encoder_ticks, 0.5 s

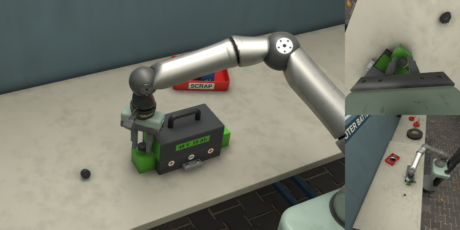R joints -14 59 62 77 -52 74 -59, 464 448 924, 0 0 -100, 69 72 0, 30. Torso joints 494. Camera -519 916 1918, 68 -39 -63, -45 -89 6
1892,2721,2753,2924,1457,2889,1375,30,494

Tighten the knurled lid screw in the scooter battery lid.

1865,2692,2688,2913,1516,2862,1706,20,493
